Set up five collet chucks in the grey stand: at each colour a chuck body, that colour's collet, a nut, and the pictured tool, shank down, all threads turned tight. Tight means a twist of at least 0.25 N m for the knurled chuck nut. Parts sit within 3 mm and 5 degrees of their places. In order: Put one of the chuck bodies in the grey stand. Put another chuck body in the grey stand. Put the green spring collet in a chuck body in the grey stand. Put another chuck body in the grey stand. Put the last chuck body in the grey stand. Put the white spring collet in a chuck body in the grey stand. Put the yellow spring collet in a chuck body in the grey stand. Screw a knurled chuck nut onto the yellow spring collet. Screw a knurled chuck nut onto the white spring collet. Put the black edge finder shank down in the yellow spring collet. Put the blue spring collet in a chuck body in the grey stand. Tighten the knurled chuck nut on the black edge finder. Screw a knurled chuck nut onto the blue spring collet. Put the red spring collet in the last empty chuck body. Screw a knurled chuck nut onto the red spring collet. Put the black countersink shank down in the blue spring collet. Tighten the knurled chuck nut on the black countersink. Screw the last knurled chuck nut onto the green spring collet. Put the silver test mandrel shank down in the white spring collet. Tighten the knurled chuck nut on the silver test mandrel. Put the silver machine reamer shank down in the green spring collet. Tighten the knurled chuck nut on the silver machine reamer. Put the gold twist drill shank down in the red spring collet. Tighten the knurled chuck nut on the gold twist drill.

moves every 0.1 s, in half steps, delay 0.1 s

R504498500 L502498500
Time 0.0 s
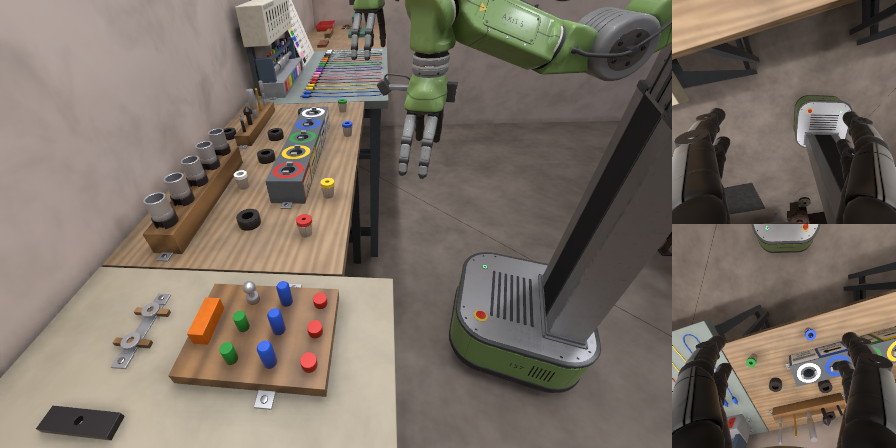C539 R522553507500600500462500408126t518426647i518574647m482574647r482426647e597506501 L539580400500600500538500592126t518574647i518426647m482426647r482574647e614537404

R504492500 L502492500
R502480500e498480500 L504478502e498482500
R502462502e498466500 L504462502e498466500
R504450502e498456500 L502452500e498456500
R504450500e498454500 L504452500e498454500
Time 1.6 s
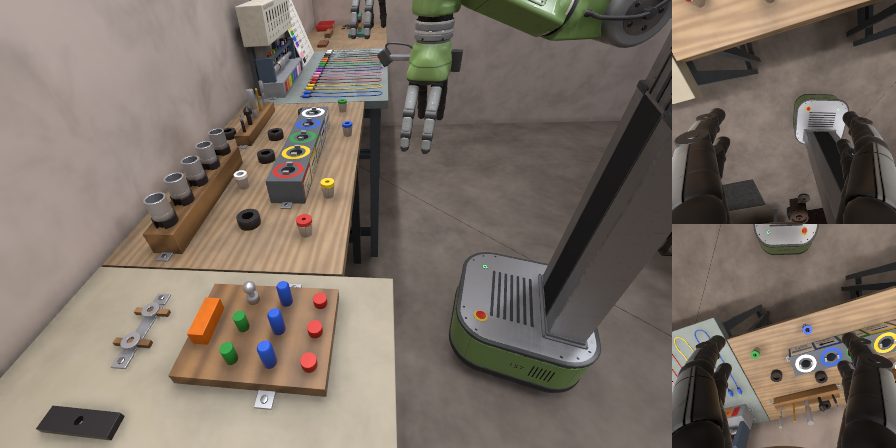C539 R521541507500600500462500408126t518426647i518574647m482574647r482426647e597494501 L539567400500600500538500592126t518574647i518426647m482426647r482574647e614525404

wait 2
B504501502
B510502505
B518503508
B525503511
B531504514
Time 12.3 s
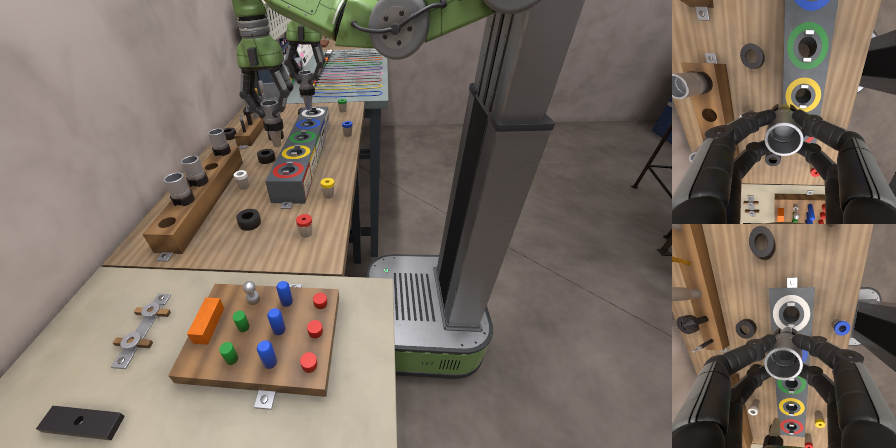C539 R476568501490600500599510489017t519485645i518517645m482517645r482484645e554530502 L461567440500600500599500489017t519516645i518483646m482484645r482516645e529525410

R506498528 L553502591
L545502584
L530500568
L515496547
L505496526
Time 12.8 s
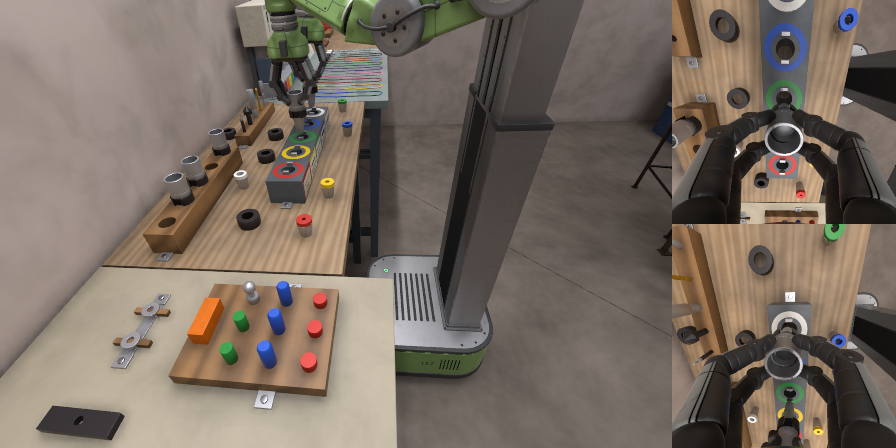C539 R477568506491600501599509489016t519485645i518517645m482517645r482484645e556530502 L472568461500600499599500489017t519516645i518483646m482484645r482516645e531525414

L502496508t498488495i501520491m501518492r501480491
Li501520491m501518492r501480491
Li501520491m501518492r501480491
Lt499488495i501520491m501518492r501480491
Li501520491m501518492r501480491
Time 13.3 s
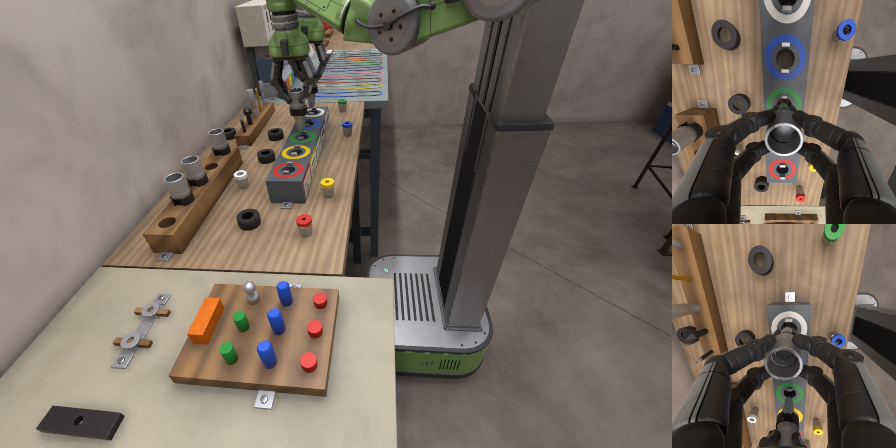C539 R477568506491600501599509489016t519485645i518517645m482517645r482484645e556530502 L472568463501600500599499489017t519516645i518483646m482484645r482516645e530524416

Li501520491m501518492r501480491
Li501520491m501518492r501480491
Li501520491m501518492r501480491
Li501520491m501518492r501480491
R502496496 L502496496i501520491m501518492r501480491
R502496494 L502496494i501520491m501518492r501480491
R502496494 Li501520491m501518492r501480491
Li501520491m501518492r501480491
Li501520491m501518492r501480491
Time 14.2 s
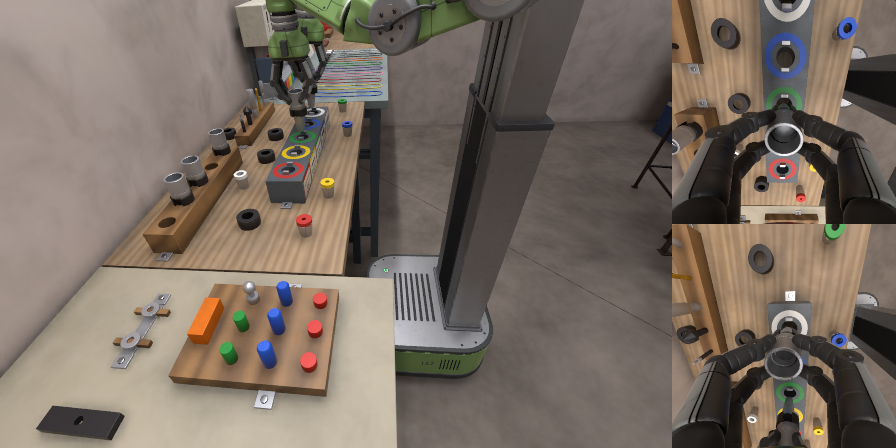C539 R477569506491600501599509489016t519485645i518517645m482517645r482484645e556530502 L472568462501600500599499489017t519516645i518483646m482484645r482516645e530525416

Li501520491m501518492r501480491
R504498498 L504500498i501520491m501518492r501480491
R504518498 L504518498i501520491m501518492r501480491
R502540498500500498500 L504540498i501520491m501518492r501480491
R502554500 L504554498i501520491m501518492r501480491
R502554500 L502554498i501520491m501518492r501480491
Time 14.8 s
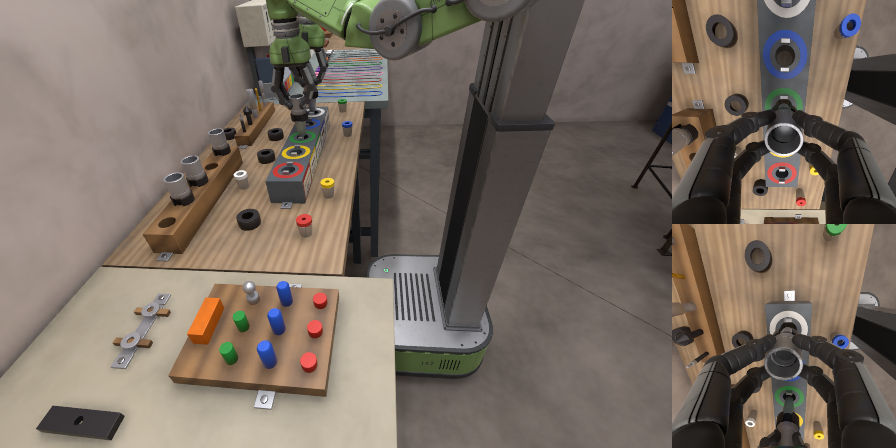C539 R477573505492600501599508489016t519485645i518517645m482517645r482484645e556533502 L472573462501600500599499489017t519516645i518483646m482484645r482516645e531527415

R502540500 L502540498i501520491m501518492r501480491
R504522498 L502522498i501520491m501518492r501480491
R504510498 L504512498i501520491m501518492r501480491
R504514498t500510496i501485494m501485494r501513495 L504514498t499491496i501515494m501514494r501485494
Rt500503499i500495499m500495499r500505499 Lt500497499i500505498m500505498r500495498
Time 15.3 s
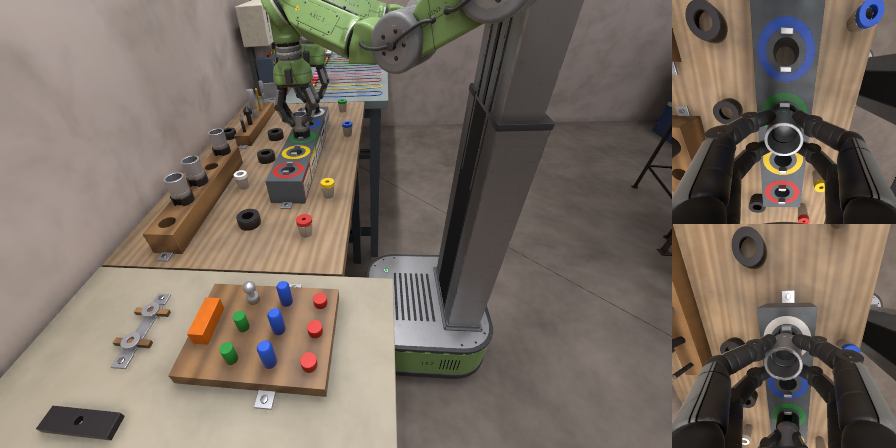C539 R477584506492600501599508489016t519485645i518517645m482517645r482484645e557537502 L472584462501600500599499489017t519516645i518483646m482484645r482516645e532532414

R502500498t500499500i500501500m500501500r500499500 Lt500501500i500499500m500499500r500501500
Rt500499500r500499500 L502500498t500501500i500499500m500499500
R502498500t500499500i500502500m500502500r500499500 L502496498t500502500i500499500m500499500r500502500
R500480500t500498500i500502500m500502500r500498500 L500480498t500502500i500498500m500498500r500502500
R498458502500506500500t499494500i500506500m500506500r500494500 L498460494t500506500i500494500m500494500r500506500e494490502
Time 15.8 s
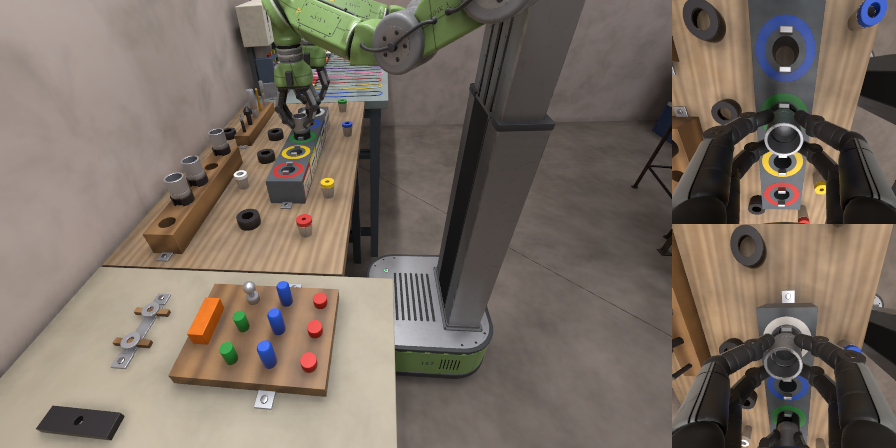C539 R477584506492600501599508489021t519482646i518519646m482519646r482482646e557537502 L472584462500600500599500489022t519519646i518481646m482482646r482518646e532532414

R486452509498518500500t499492500i500507500m500507500r500493500 L487454485t500507500i500493500m500493500r500507500
R475460517498532498500i500507500m500507500 L473464473t499507501m500494501
R458480532496548496500t500497501i500503501r500497501 L454482460i500497501r500503501
R448496545496562496500t500496501i500503501m500504501r500495501 L437494449
R453512557496568496500t500496500i500503500m500502500 L425502440t500496499i500506499m500505499r500495499
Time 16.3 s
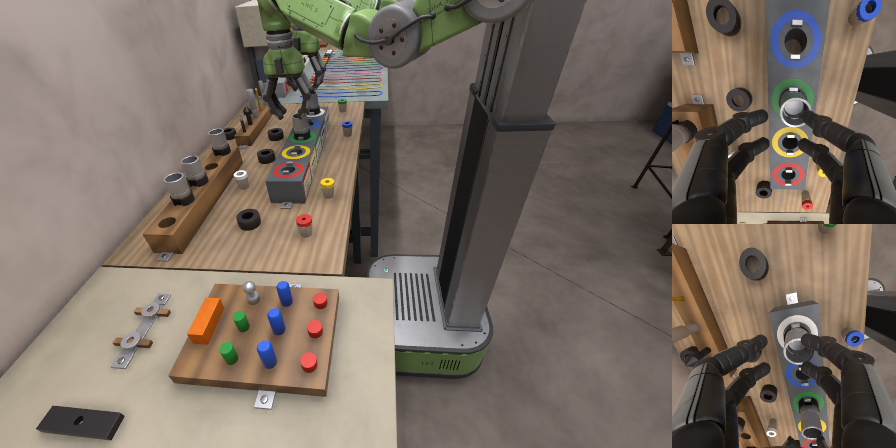C539 R472575509493600500594507468037t518474646i518527646m482528646r482475646e549534503 L466576457500600500599500489038t518528647i518474646m482475646r482525646e528529415

R469520562496568496500i500502500m500501500r500496500 L418502434t500498500i500501500m500500501r500499500
R496524566496568496500t500498500 L416502428t500496499i500505499m500505499r500495499
R522528567498570496500 L418500426t501500500i500498500m500498500r500502500
R550532567498580496500 L418500428m500498500
R570538564498588494500 L418500428r500503501
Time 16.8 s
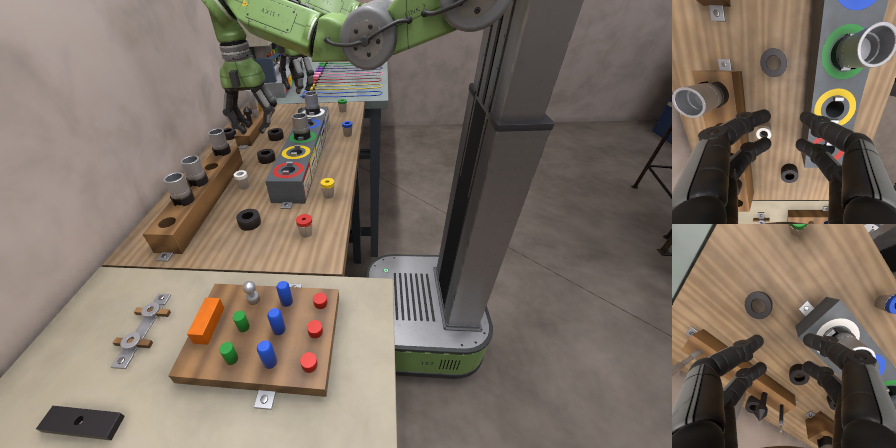C539 R466581526497600499558501418044t518470647i518530647m482530646r482470647e540537506 L445577440501600501599499489031t518525646i518477646m482478646r482522646e516529414

R583540560500594492500e522512499 L416502428e431498488
R587542551500590492500 L416502428t499500500
R586540543502564496500 L418502432
R580534538502534498500 L427500440
R564526529502512498500 L445500453
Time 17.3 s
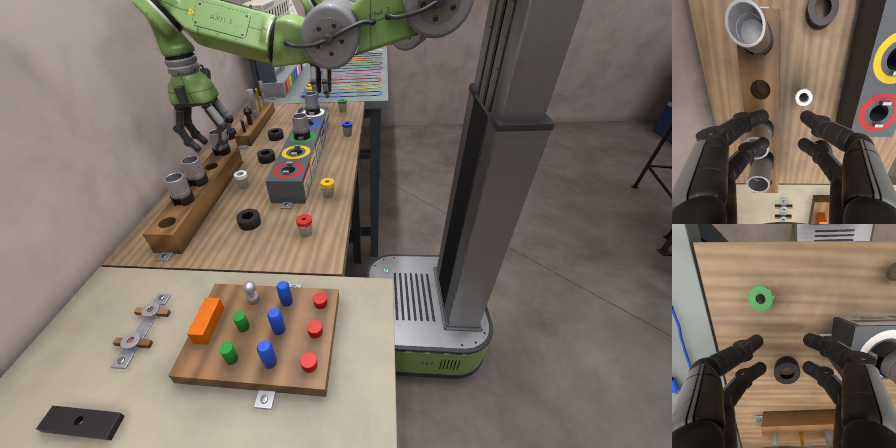C539 R486591541501600498486498401044t518470647i518530647m482530646r482470647e551543504 L423578421502600500599499489034t518525646i518475646m482475647r482525647e498526410

R543518522 L464500468498500504500
R523510511 L483498485
L496498496
hold
hold
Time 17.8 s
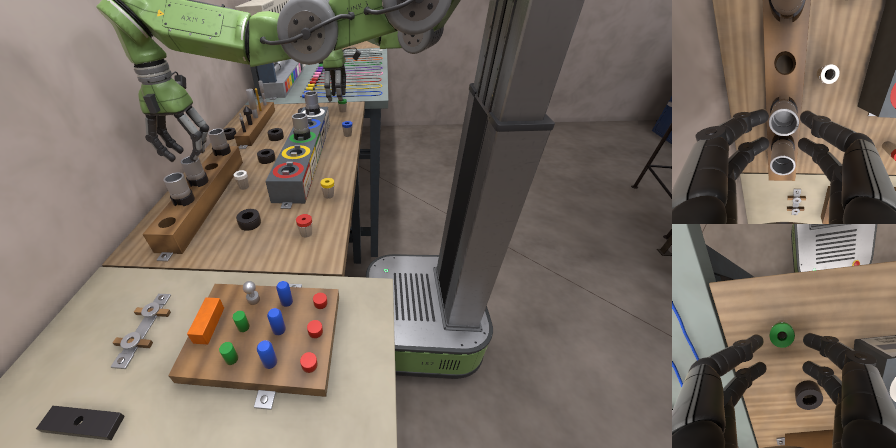C539 R496596546502600498481498402044t518470647i518530647m482530646r482470647e556544501 L414578414500600500599500489034t518525646i518475646m482475647r482525647e490523408

hold
R502498500
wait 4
L502498500
hold
L502498502
hold
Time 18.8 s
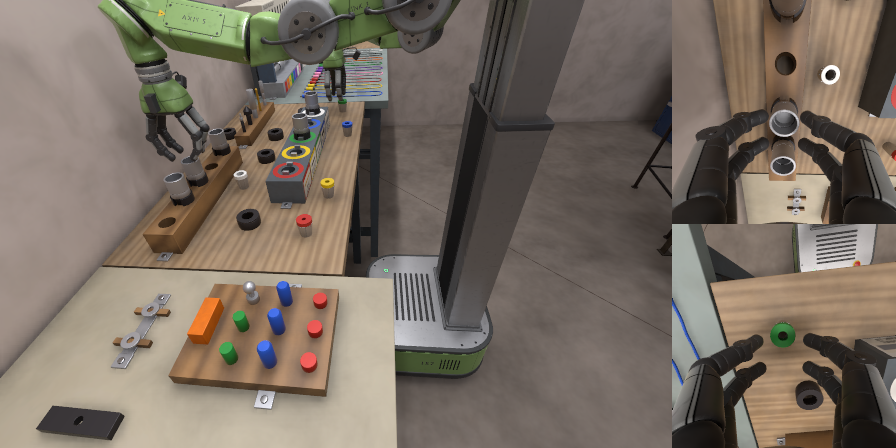C539 R496596546502600498481499402044t518470647i518530647m482530646r482470647e556544501 L414578414500600500599500489034t518525646i518475646m482475647r482525647e490523408

L502498500
hold
R500506502e496492502 L502510500
R500520502e496498502 L502530500e498498500
R500528502t500506500i500495500m500495500r500505500 L504542500t500495500i500505500m500505500r500495500
R502526500t500511500i500489500m500489500r500511500 L504540500t500491500i500509500
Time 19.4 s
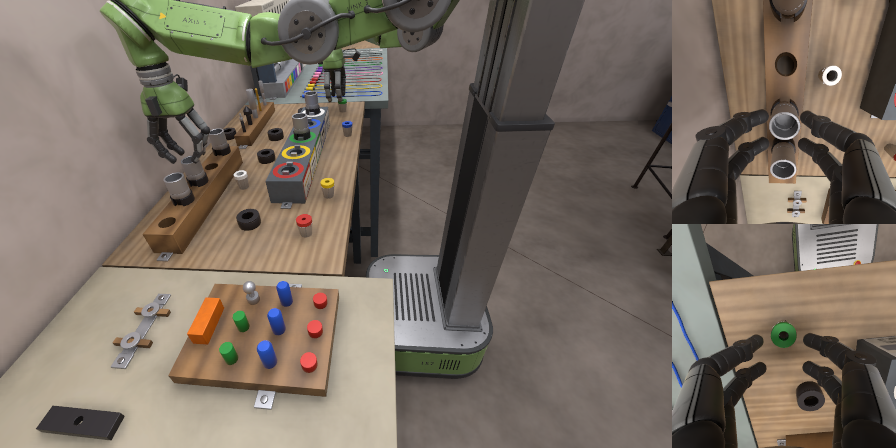C539 R495599546502600498481498402044t518470647i518530647m482530646r482470647e556544501 L414582414500600500599500489034t518525646i518475646m482475647r482525647e491524408

R502514500t500509500i500492500m500492500r500508500 L502526500t500496500i500504500m500505500r500495500
R502506500t500505498i500493498m500493498r500507498 Lt500496500i500504500m500505500r500495500
Rt500508497i500486495m500488496r500513496 Lt500501500i500503500m500505500r500495500
Rt500514494i500477491m500480492r500520492 Lt500497499i500505499m500504499r500495498
Lt500491497i500513496m500512496r500487495
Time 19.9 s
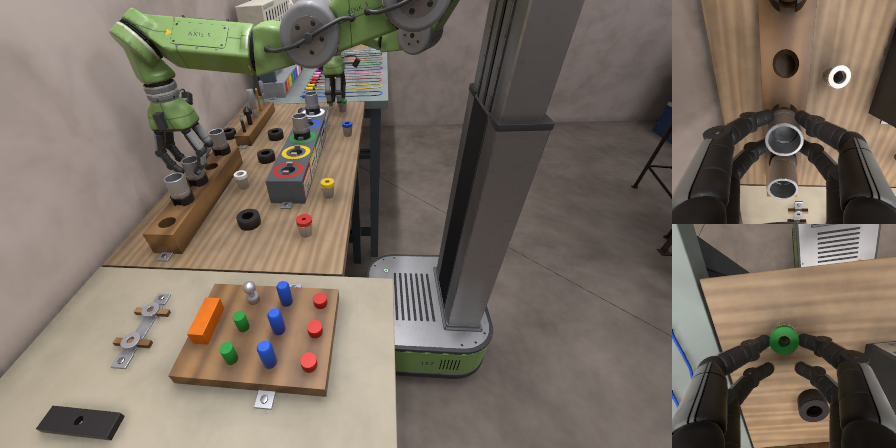C539 R495602546502600498481499402027t518479646i518522646m482516644r482485644e556545501 L414586414500600500599500489022t518519647i518482647m482481647r482519647e491525408

Rt500517494i500477491m500487495r500513495 Lt500486495i500518492m500518492r500481492
R500488498m500493498r500507498 Li500518492
R496468494
R483452487i500477491 L502486500t500488495m500516493r500482492
R465444474 L502464500i500517493m500517493
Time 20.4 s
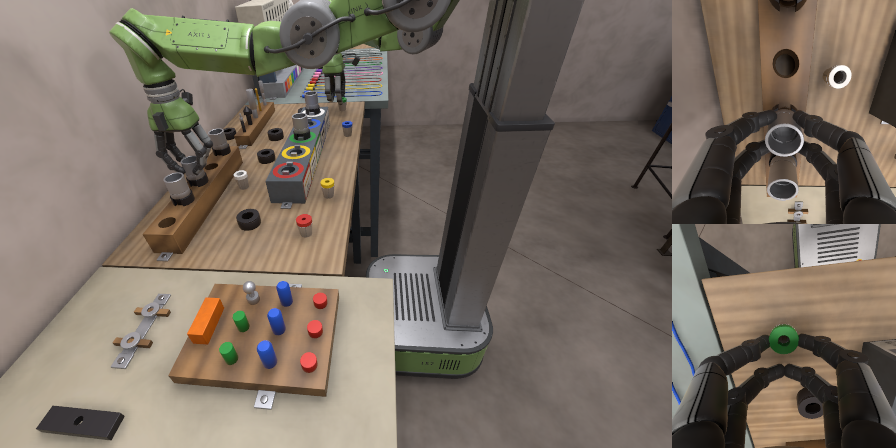C539 R494598545502600498481499402026t518479646i518521646m482506641r482494642e555543502 L414587414500600500599500489017t519517646i518484646m482484646r482517646e491525408

R448440459 L502436500t500487494i500519492m500518492r500480491
R439434445 L502416500t500486494e492472500
R439432437498502500500e476484509 L506412500e494472500
R442430431 L514422499t499487495m500519492
R448432427 L528444500
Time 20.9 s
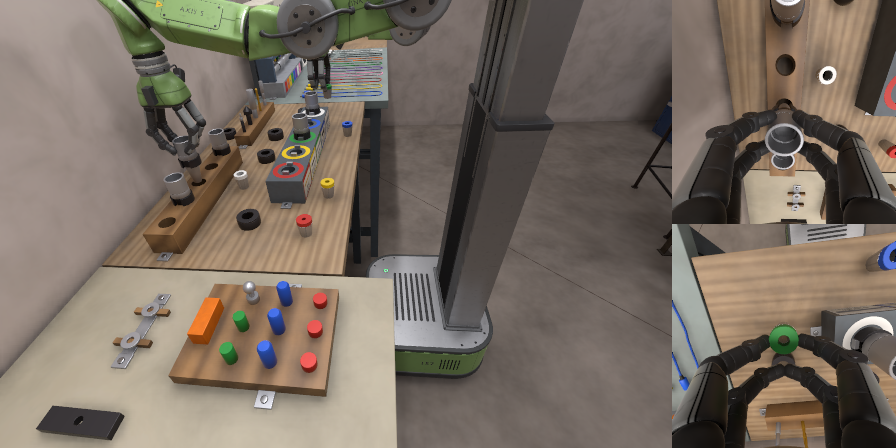C539 R481583534502600499481499402026t518479646i518521646m482506641r482494642e549539505 L414572415500600500599500489016t519516645i518484646m482484646r482517646e491520408

R458434424 L544464502
R468446424 L562482503
R476464425 L582494506
R480480419 L599502507
R483490405 L609504508
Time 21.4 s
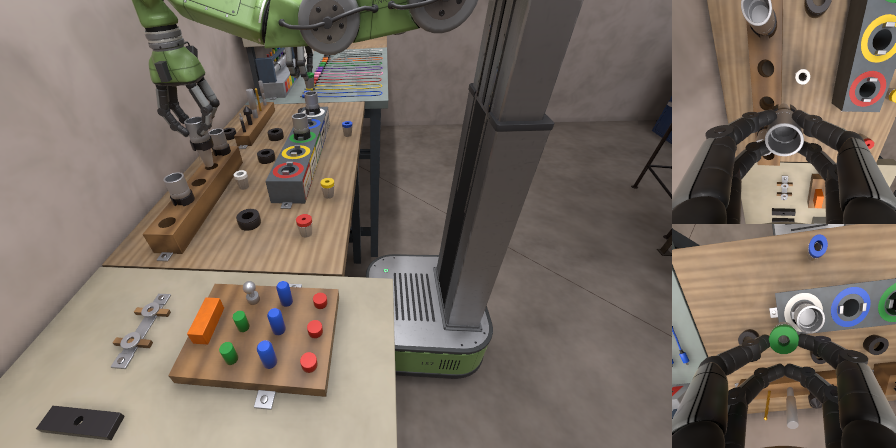C539 R470569515502600498480499402026t518480646i518521646m482506641r482494642e541532504 L426565415499600500599501489016t519516646i518484646m482484646r482517646e502521408

R486492393 L611506508
R492492386500502500500 L610506506e594518493
R496492386 L604506506
R502494386 L596504505i501520491m501519492
R504494392 L580504506
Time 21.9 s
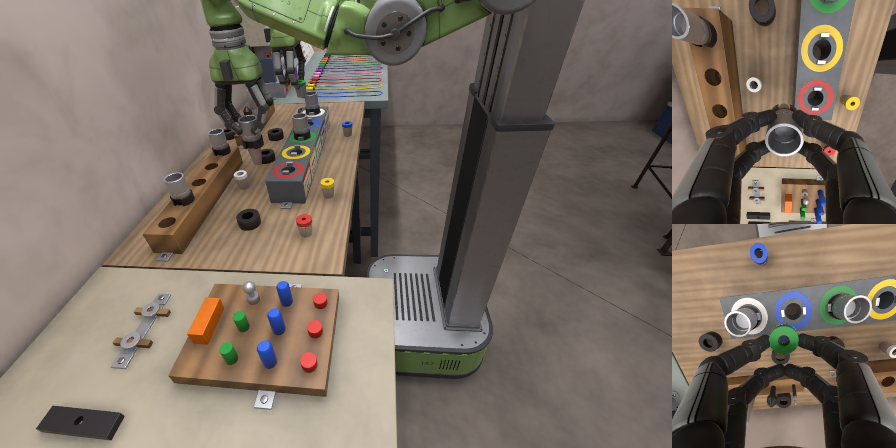C539 R466567484502600499479500402026t518480646i518521646m482506641r482494642e536531498 L456567417499600500599501489016t519516646i518484646m482484646r482517646e532526406

R505496406 L562502505
R506502426 L538500504
R505510446 L518498503
R502512466
hold
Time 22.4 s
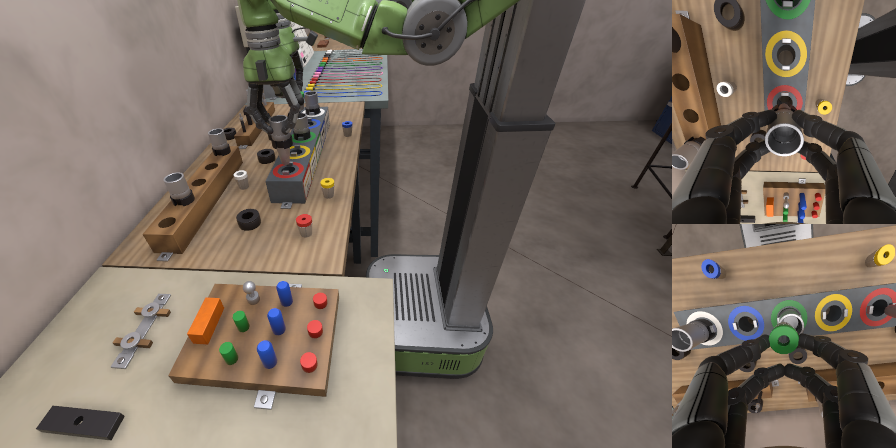C539 R467568465502600499479500402026t518480646i518521646m482506641r482494642e533532493 L467568418499600500599501489016t519516646i518484646m482484646r482517646e540526405

hold
R504496502498502500500
hold
hold
R502498502
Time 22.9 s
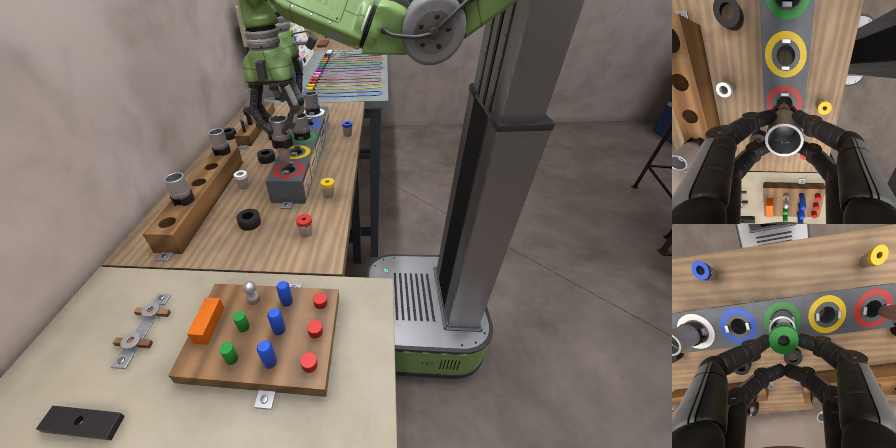C539 R467569463502600498479499402026t518480646i518521646m482506641r482494642e532533493 L467568418500600500599500489016t519516646i518484646m482484646r482517646e540526405

Li501520491m501519492r501480492
Li501520491m501519492r501480492
Li501520491m501519492r501480492
Re514460507 Li501520491m501519492r501480492
R504498502 L504496502i501520491m501519492r501480491
Li501520491m501519492r501480491
Re514460507 Li501520491m502519492r502480491
Li502520491m502519492r502480491
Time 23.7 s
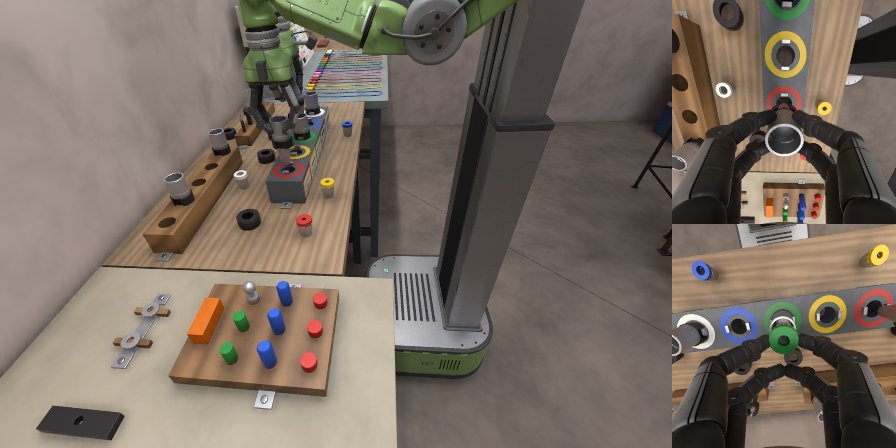C539 R467569463502600498479499402026t518480646i518521646m482506641r482494642e532533493 L467568418500600500599500489016t519516646i518484646m482484646r482517646e540526405

R502498502 Li502520491m502519492r502480491
R502500502 L502498502i502520491m502518492r502480491
R502512504498500502500 L504518504i502520491m502518492r502480491
R502526504e510516505 L504540504500500498500i502520491m502519492r502480491
R502534504e510516505 L502554502i502520491m502519492r502480492e498512500
R502534502 L502552502i502520491m502519492r502480492
R502528500 L502540502i502520491m502518492r502480491
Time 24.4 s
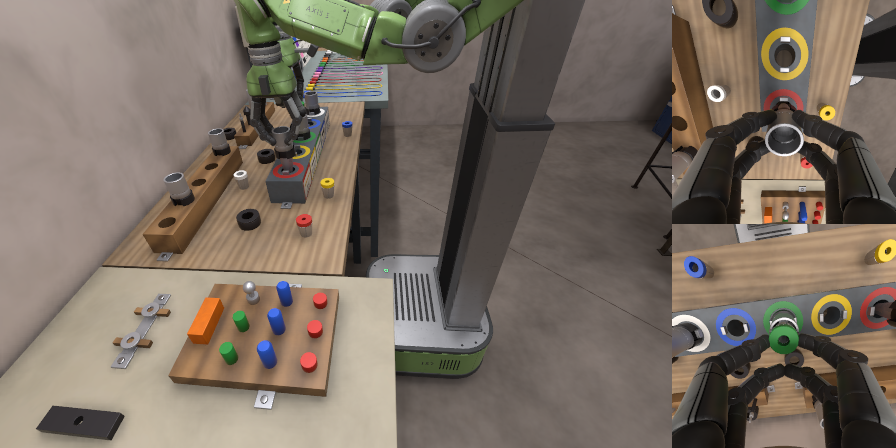C539 R467574463502600497479498402026t518480646i518521646m482506641r482494642e534536494 L467576419501600500599499489016t519516646i518484646m482484646r482517646e541529405

R502520500t500512496i500482495m500495498r500505498e504506502 L504524500i502520491m502518492r502480491
Rt500504498i500494498m500498499r500502499 L502512500500500502500i502520491m502518492r502480491
Rt500500499i500501501m500501500r500499500 L504516502t499490496i502515494m502514495r502485494
Rt500500499i500502501m500501500r500499500 Lt500497499i501505499m501505499r501495499
R502500502t500499500i500503501m500502500r500498500 Lt500501500i500499500m500499500r500501500
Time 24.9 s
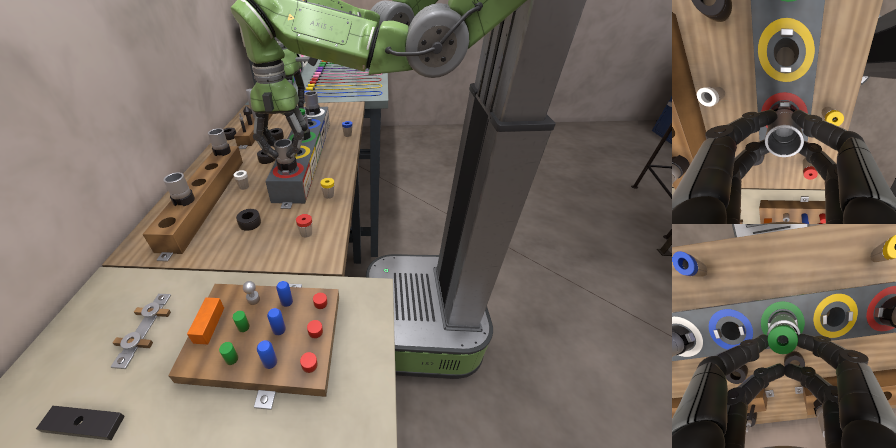C539 R467578463501600497479497402028t518477646i518521645m482507642r482493642e534538494 L467583418500600500599500489015t519515645i518485645m482483646r482517646e541531405

R502484502500498500500t500499500i500504501m500502500r500498500 Lt500502500i500498500m500499500r500501500e500522500
R500464502t500496500i500507500m500509501r500491501e500470500 L504506504t500502500i500498500m500499500r500501500e500524500
R492452500500490502500t500494500i500508500m500516503r500483503e500474500 L502482504t500503500i500497500m500499499r500501499e496502500
R482454497500478502500i500506501m500517504r500483504 L500462502t500506501i500494501m500495500r500504500
R468472494502464500500i500502500m500513503r500487503 L488458495t500507501i500493501m500494500r500506500
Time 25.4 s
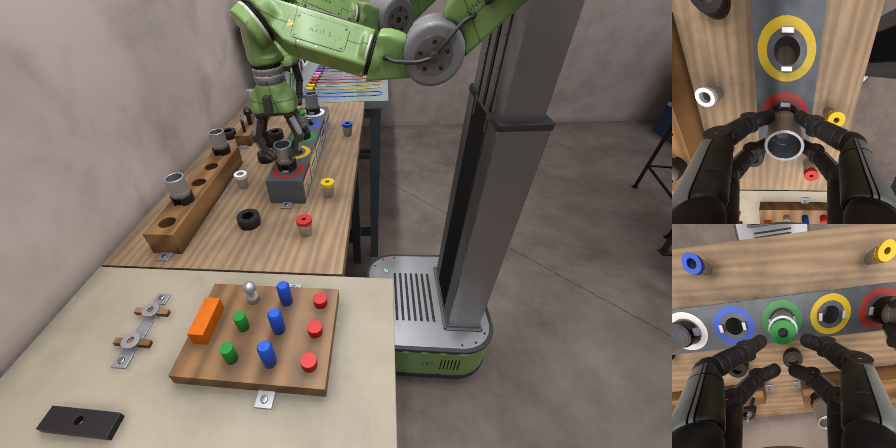C539 R466572463501600497482497402039t518473646i518527646m482515643r482485643e533534493 L466582418500600500599500489020t519518645i518482645m482480646r482521647e541534405

R453486489502452500500m500508502r500492502 L471464488i500494501m500494500r500505500
R435502483500436502500i500499500 L449478481t499503500m500496500
R419514480500424504500t500502501i500498501m500498501r500501501 L432494472m500499500r500501500
R409520479500412504500t500504500i500496500 L416502467m500501500r500499500
R407520477500408504500t500501500i500498500m500498500r500502500 L408504463
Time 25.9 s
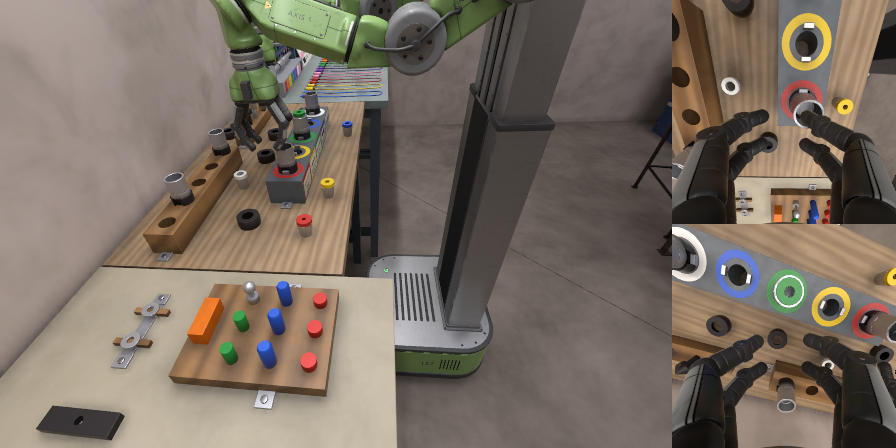C539 R452570460501600498530498405043t518471646i518529646m482528646r482472647e520528488 L457576415501600500599499489034t518525646i518475646m482473646r482527646e531530406

R405520475500406504500t500507498i500489497m500490497r500511497 L406502461
R407520475500406504500t500502500i500497500m500497499r500504499 L406500459
R415518479500412504500t500507499i500491498m500491498r500510498e425438476 L404500459e407494489
R425514482498422504500t500498501i500504501m500505501r500495501e433436478 L404502461500500504500e409488487
R443510485498440504500i500504501 L412502465
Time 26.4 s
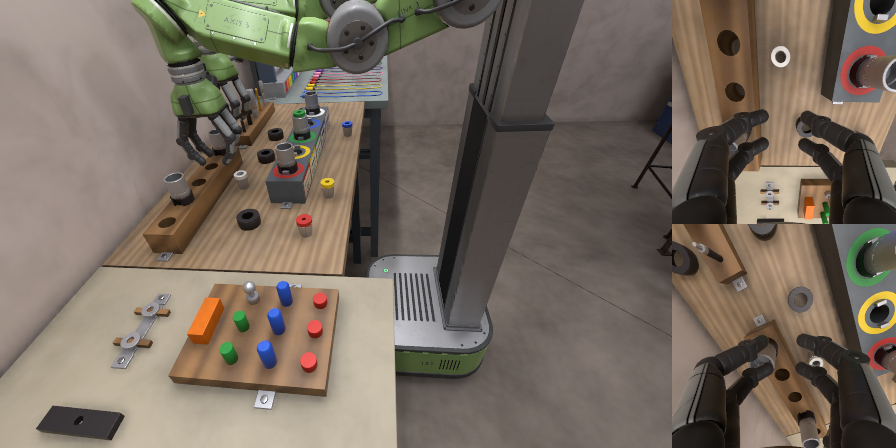C539 R427576454502600500590499457029t518477646i518522646m482521645r482480645e499516481 L431577404502600500599498489035t518526646i518475646m482474646r482526646e507527404

R461506490500458504500m500506502 L422500468
R482502497500478504500 L441498475
L461500484
L482500495
hold
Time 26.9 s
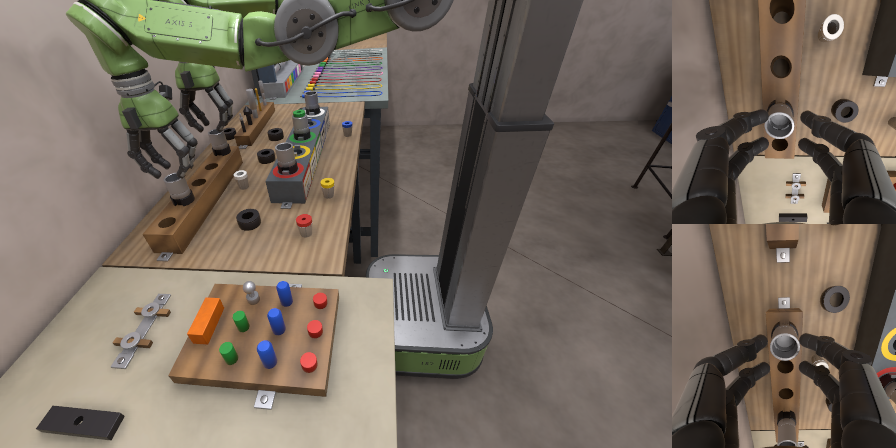C539 R418578451500600501599500489035t518474646i518525646m482526647r482475646e491509478 L413578396501600501599499489035t518526646i518475646m482474646r482526646e490521401

hold
R502500502 L504498502
hold
hold
hold
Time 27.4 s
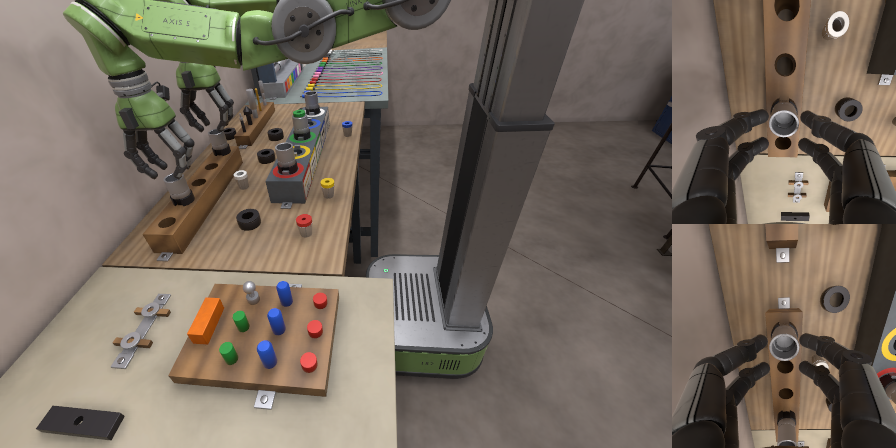C539 R418578451500600500599500489035t518474646i518525646m482526647r482475646e491509478 L412578396500600500599500489035t518526646i518475646m482474646r482526646e489521401

hold
hold
hold
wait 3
R504520502 L502518502
R506540504t500502500i500498500m500497499r500502500 L502538502t500498500i500502500m500502500r500498500
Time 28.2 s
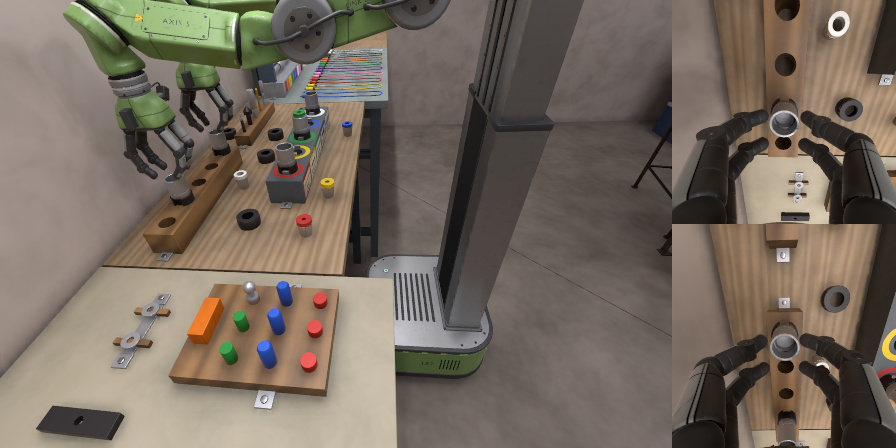C539 R418578451499600500599501489035t518474646i518525646m482526647r482475646e491509478 L412578396500600500599500489035t518526646i518475646m482474646r482526646e489521401

R506544504t500505500i500495500m500494499r500508500 L504542502t500493500i500505500m500507500r500492500
R502532502m500495500r500509500 L502532502t500491500m500510500r500495500
R502518502t500505500i500495500m500496500r500504500 L502518502t500496500i500505500m500504500r500495500
Rt500505500i500495500m500496500r500504500 Lt500501500i500505500m500504500r500495500
Ri500495500m500495500r500499500 Lm500499500
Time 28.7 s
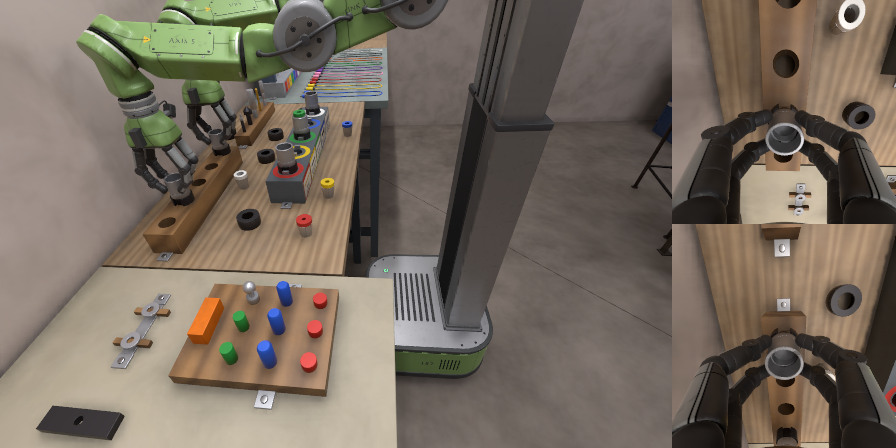C539 R418587451500600500599500489024t518480646i518520646m482520646r482481646e490512478 L412586396500600500599500489023t518519646i518480646m482481646r482520647e489524401

Rt500504499i500493498m500493498r500507498 Lt500494499i500506498m500507498r500494498
Rt500509496i500487495m500487495r500515495 Lt500489497i500511495m500513495r500488495
Rt500513494i500481492m500481492r500521491 Lt500488496i500515494m500516494r500484493
Rt500510496i500485494m500486494r500516494
R504492502t500508497i500487495m500487495r500514495 L504492502i500513495
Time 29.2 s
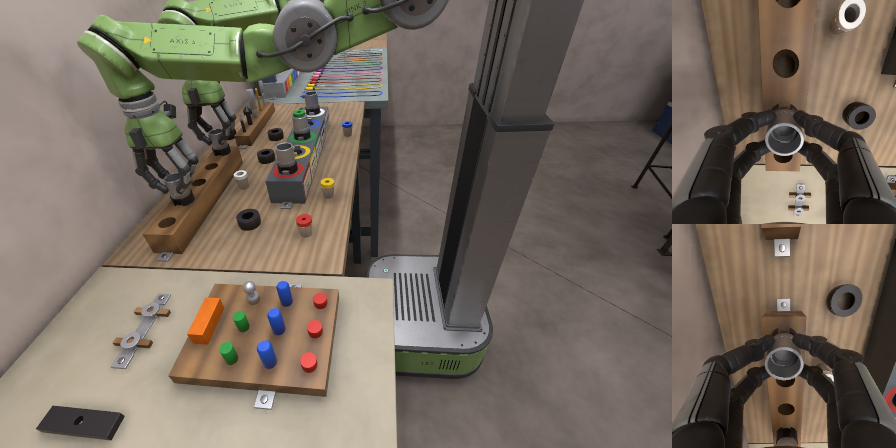C539 R418587451500600500599500489018t519483646i518517646m482517646r482484646e490513478 L412587396500600500599500489018t518517646i518484645m482484645r482517646e489524401

R504474502 L504472502
R504450502t500509497i500485494m500486495r500515494 L502446502t500490496i500514494m500515494r500485494
R504422502t500510496i500483493m500484493r500518492 L502416502t500488495i500516493m500517493r500483493
R508406504t499512495i500481492m500482492r500520491 L508402504t500487495i500518493m500519492r500480492
R514412507t499513494i500480491m500481491r500521490 L515412509t499486494i500519492m500520491r500479491
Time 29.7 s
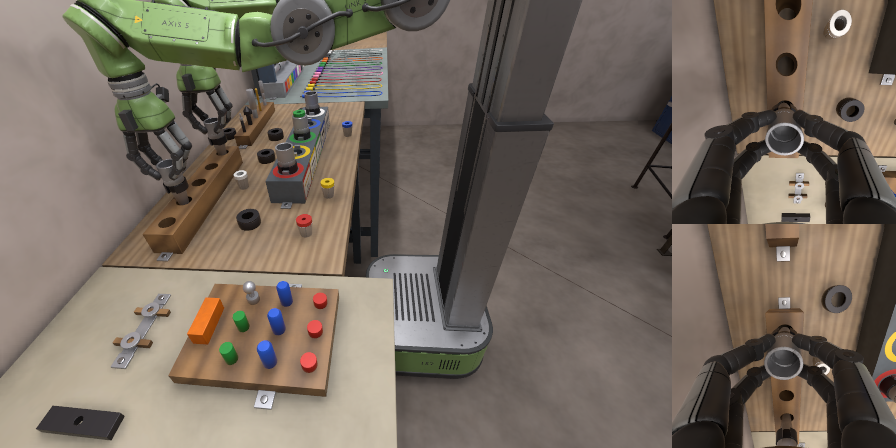C539 R418577451499600500599501489018t519484646i518517646m482516646r482484646e491511478 L411576396500600500599500489017t519517646i518484645m482484645r482517646e490521401

R521432511 L525434517e504486508
R533458520500500498500m500481492 L540460530r500480491
R546474528 L552480541
R566490538 L571494556
R583496548 L586496565
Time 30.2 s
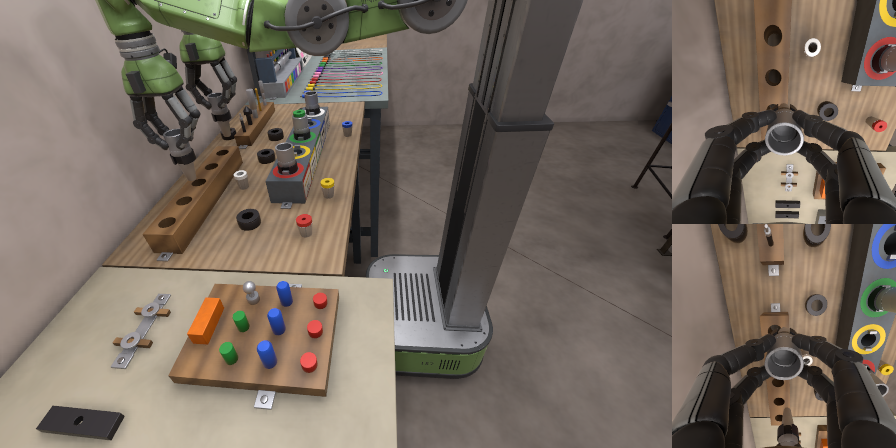C539 R425565455500600500599500489017t519484645i518517646m482516645r482484646e497509481 L420565402500600500599500489016t519516646i518484645m482484645r482516646e495519403

R595500555 L596500571
R597502557e584522537 L598500573e541508512
R597504557 L598502573
R595504555e586530535 L594504573
R595506555e584542533 L594508571e577504508
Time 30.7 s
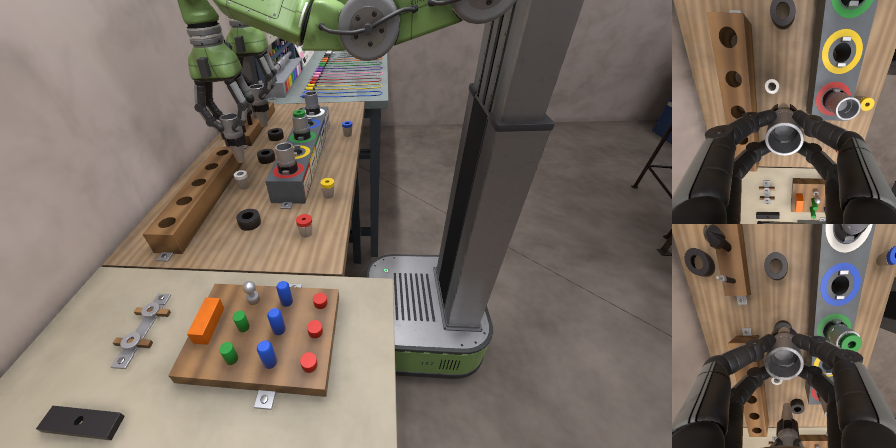C539 R448566469499600500599501489017t519484645i518517646m482516645r482484646e519516491 L444566420499600500599501489016t519516646i518484645m482484645r482517646e515523408

R595504553e584540532 L592504571
R589502549e578530528 L590502567
R581504546e571520524 L583502562
R562502537 L565500547e536504496
R545502524 L544500534
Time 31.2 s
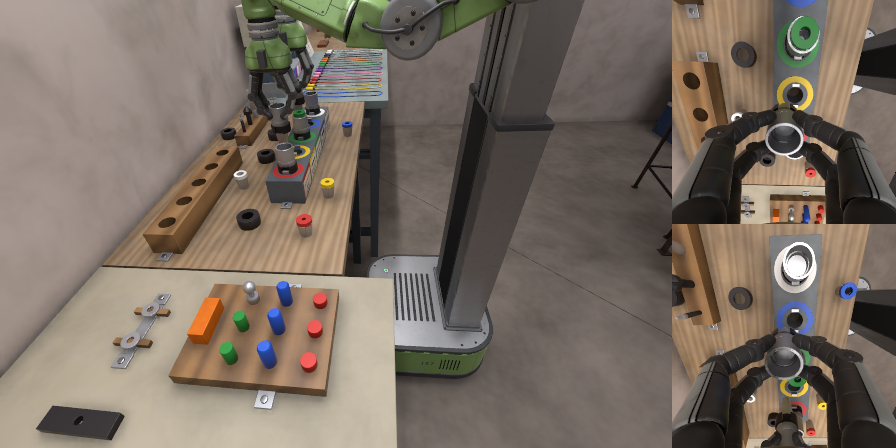C539 R470567482499600499599501489017t519484645i518517646m482516645r482484646e542526499 L466567437499600500599501489016t519516646i518484645m482484645r482517646e534525408

R523500511 L523500517
hold
R502496500
L502496500500500500500
hold
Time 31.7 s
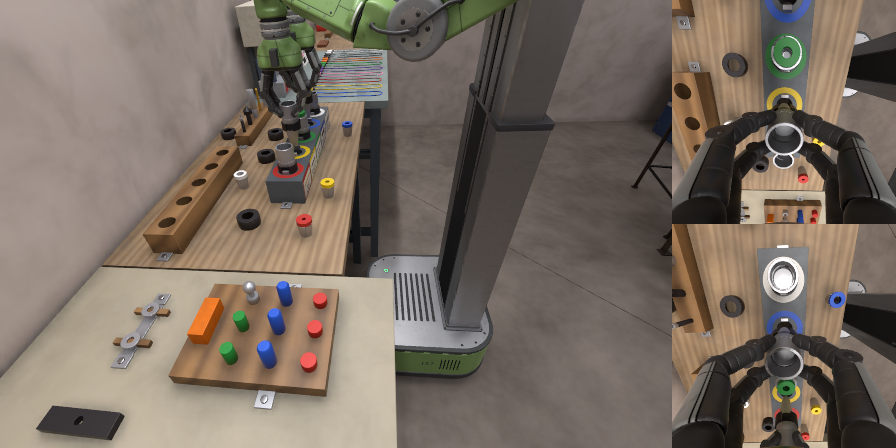C539 R474568484500600500599500489017t519484645i518517646m482516645r482484646e547526501 L469568441500600500599500489016t519516646i518484645m482484645r482516646e537525408

L506494500
hold
Rt499511495i501480491m501481492r501521491
hold
Li501519492m501520491r501481492
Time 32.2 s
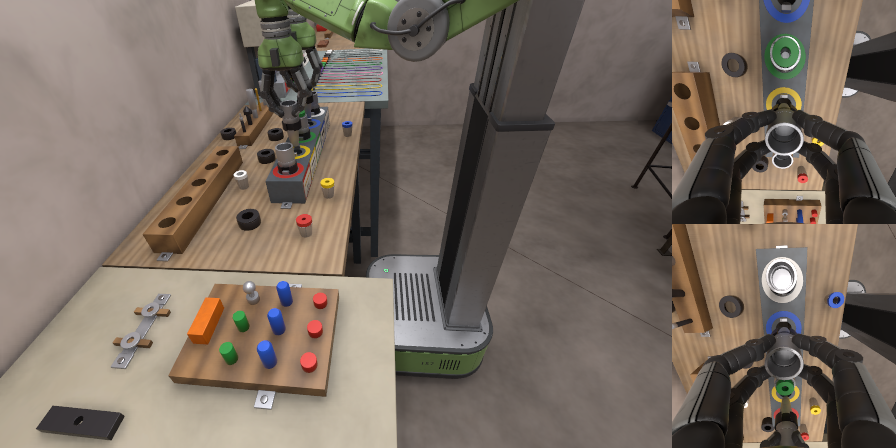C539 R475568484500600500599500489017t519484645i518517646m482516645r482484646e547526501 L470568441500600500599500489016t519516646i518484645m482484645r482516646e537525408

R502496498 L502496498
R502496498 L502496498
L502496498
hold
hold
R504518500 L504518500
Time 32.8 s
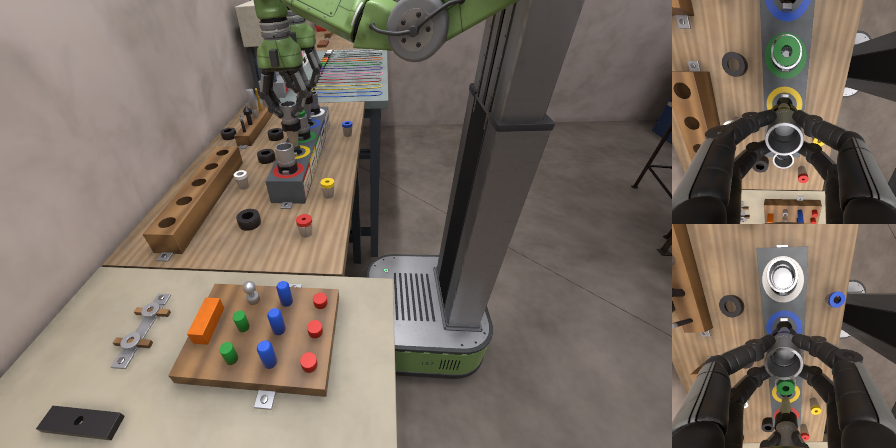C539 R474568484500600500599500489017t519484645i518517646m482516645r482484646e547526501 L469568440500600500599500489016t519516646i518484645m482484645r482517646e537525408

R504542498 L504542498
R504558498 L504556498
R502554500500500502500 L502552500
R502542500i501480491m501481492r501521490 L502538500
R502524500i501480491m501481492r501521490 L504522500t499486494i501519492m501520491r501481492
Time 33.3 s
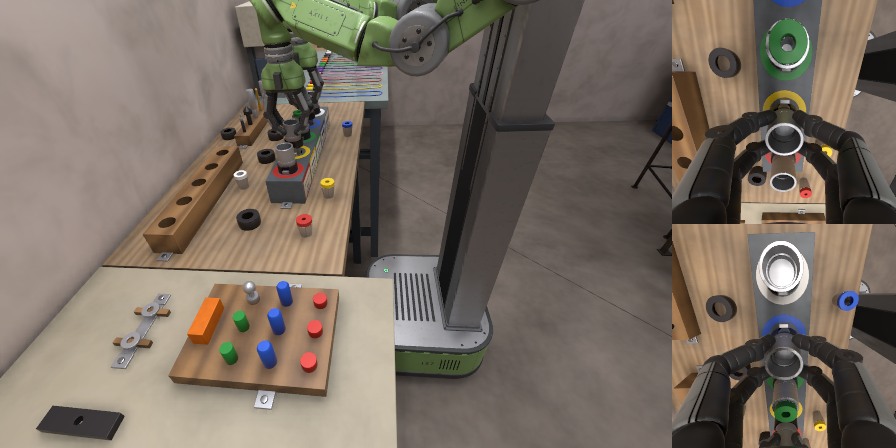C539 R474581484500600500599500489017t519484645i518517646m482516645r482484646e548533501 L469580440500600500599500489016t519516646i518484645m482484645r482517646e538531407

R504512500i501480491m501481492r501521490 L504512500i501519492m501520491r501481492
R504512500t499509497i501485494m501486494r501516493 L504512500t499489496i501514495m501516494r501485495
Rt500503499i500495498m500495498r500506498 L502506500500500500500t500496498i500505498m500505498r500495498
Rt500499500i500501500m500501500r500499500 L502498500t500501500i500499500m500499500r500501500
Rt500499500i500501500m500501500r500499500 Lt500501500i500499500m500499500r500501500
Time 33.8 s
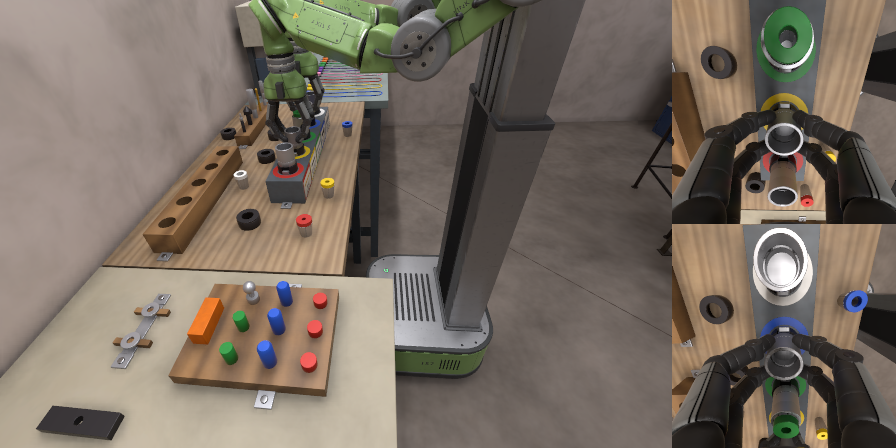C539 R474584484499600500599501489018t519483646i518517646m482517646r482483646e549535501 L469584440500600500599500489018t519517646i518483646m482483646r482517646e538533407

R502498500t500498500i500502500m500502500r500498500 L502496500t500502500i500499500m500499500r500502500
R502480500t500498500i500502500m500502500r500498500 L504478498500498500500t500502500i500498500m500498500r500502500e500500500
R500462498500498500500t500494500i500506500m500506500r500493500 L508460494500492500500t500506500i500494500m500494500r500506500e502494498
R489454489500492500500t500493500i500507500m500507500r500493500 L517458483500480500500t500507500i500493500m500492500r500506500
R477460479500486500500t500495500i500507500 L531468472500464500500i500493500m500494500
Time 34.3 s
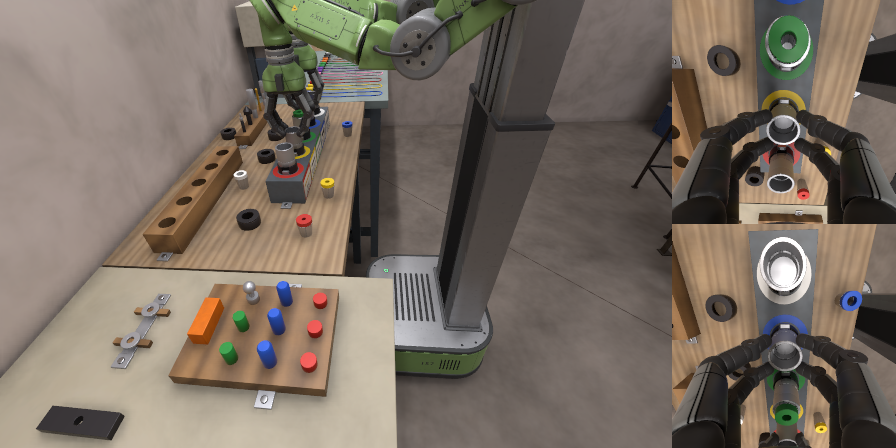C539 R473578483500600500600500491032t519477646i518524646m482523646r482477646e547531501 L471578439500600500600500496031t519524646i518477646m482477646r482523646e539531407

R460472464500478500500 L544486462500446500500
R449480449500472500500t500496501i500503500m500504501r500496501 L556500453500434500500t499503500i500496500m500496500r500504500
R445488439500468500500t500496501m500504501r500495501 L559520451500430500500t499504500m500496500r500505500
R446490431500464502500e463490484 L559534451500430500500e569514474
R452500426500464502500m500502500r500498500 L557548445500426498500
